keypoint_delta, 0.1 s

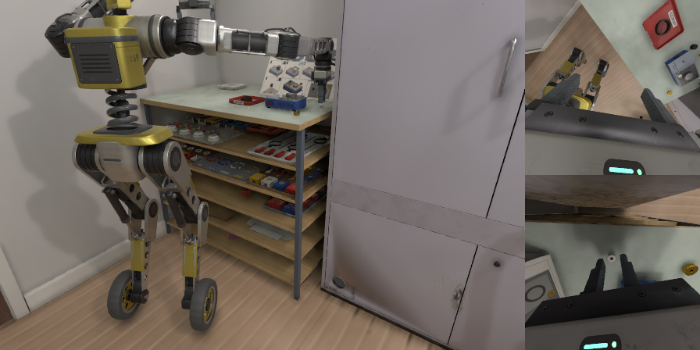R 242 269 1356, 0 100 0, -37 0 -93, 28. L -252 -10 1361, 0 100 0, 100 0 2, 110. Base. Camera 1156, -1 41 91, 100 3 0

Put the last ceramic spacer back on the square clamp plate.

R500512501 L500500500 B500500500
